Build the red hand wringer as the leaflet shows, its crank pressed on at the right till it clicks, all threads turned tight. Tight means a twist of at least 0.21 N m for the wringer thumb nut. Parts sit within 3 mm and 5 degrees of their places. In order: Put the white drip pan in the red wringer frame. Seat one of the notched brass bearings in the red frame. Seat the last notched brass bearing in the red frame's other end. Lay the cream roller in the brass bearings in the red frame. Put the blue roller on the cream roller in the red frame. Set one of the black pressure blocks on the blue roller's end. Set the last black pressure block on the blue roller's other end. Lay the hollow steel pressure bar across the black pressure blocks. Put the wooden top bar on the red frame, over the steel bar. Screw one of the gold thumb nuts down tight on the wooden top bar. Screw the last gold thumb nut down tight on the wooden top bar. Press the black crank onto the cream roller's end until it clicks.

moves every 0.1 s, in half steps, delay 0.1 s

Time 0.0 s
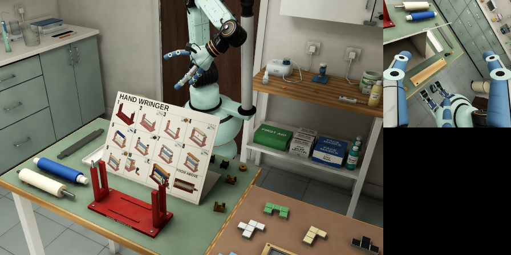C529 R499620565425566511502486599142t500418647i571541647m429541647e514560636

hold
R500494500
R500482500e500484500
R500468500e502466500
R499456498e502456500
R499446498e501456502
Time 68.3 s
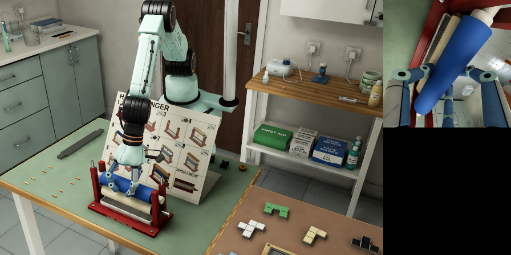C529 R462674464484595473455469416048t500463646i524518645m476518645e483565550

Rt500493500i513504501m487504501
Rt500497500i505501500m495501500
Rt500500501i501500500m499500500
R501498502t500501500
R503486505t500501500
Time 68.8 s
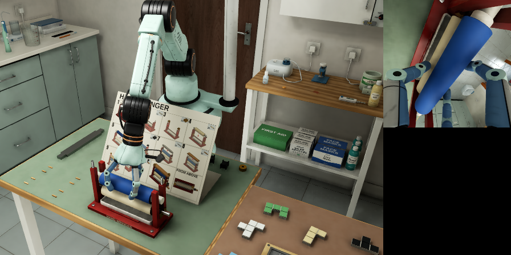C529 R462674464485595473455469416071t500456647i538522646m462522646e483564550

R506470508t500506500i495498500m505497500
R509450515498500500500t500512500i490494500m510494500
R514436520496500499500t500512500i490494500m510494500
R529430524491504494500t500504500i493496500m507497500
R547434524487506486500t500504499i495497499m505497499
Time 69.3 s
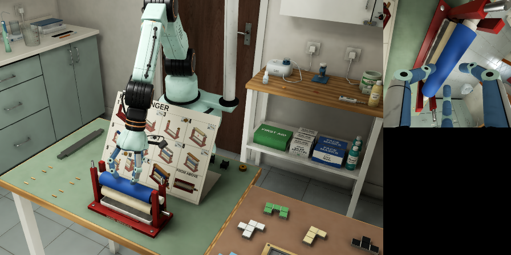C529 R465662468485594470454467417050t500468647i529517646m471516647e485558557

R569444521484508483500t500503500i497498500m504498500
R586458518484510482500t500504499i496498499m504498499
R599472515488510483500t500508498i491495497m509495497
R605482510492508483500t500502500i498499500m502499500
R605492508493506488500t500505499i494497498m506496498
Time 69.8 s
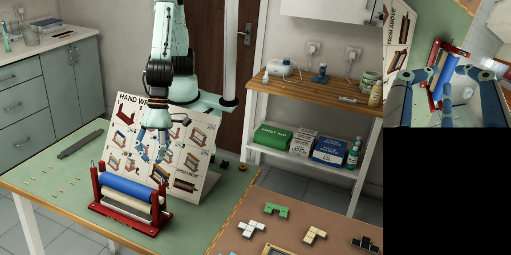C529 R487650473496591458443464427034t500474645i521512645m479512645e491547571

R606498506494504490500t500497501i504502502m496502502
R606502504498498493500t500497501
R607506502499494498500
R607512502500492500500
R606516506500488502500
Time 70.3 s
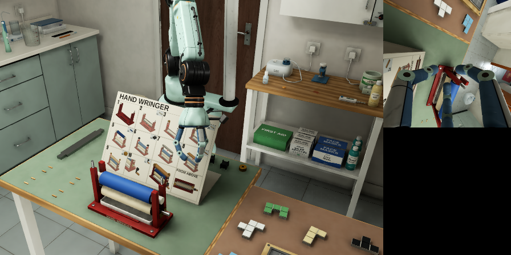C529 R516650474501589455441464428039t500472646i524514646m476514646e500546572

R605518510500484506500
R601522517502480507500
R596528528504478509500
R591532541506476510500
R576538558508478508500
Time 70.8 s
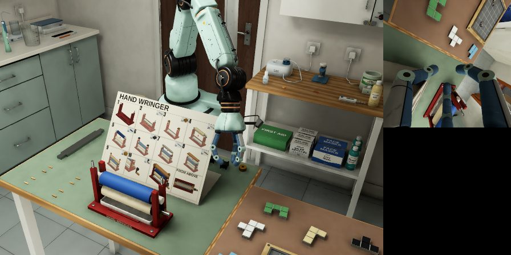C529 R544656479502590457456462418040t500472646i524514646m476514647e511549569

R558544572510482509500
R537544583513486507500
R521544590514490503500
R505546594514496503500
R495546594514500503500
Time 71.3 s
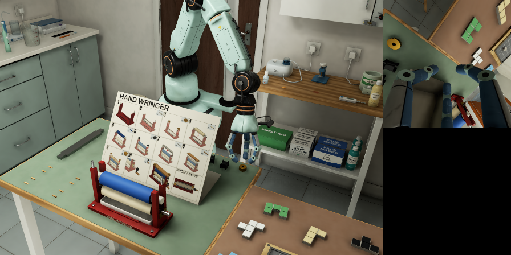C529 R556669501501594467471469410040t500472646i524514646m476514647e518549571

R487544592514502501500
R480544594514506501500
R476542589514508501500
R475540584516508504500
R477532566514506503500
